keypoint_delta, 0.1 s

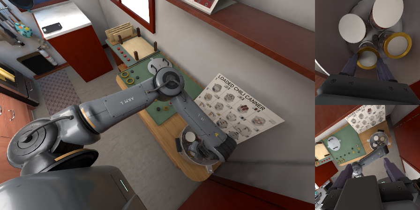R 220 44 126, 5 98 19, 41 16 -90, 94. L 221 679 39, 0 100 0, 88 0 -48, 55. Base. Head 47 63. Camera 791, 0 89 46, 100 0 0

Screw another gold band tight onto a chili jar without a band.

R500500500 L498510500479500476521500524 B500500500
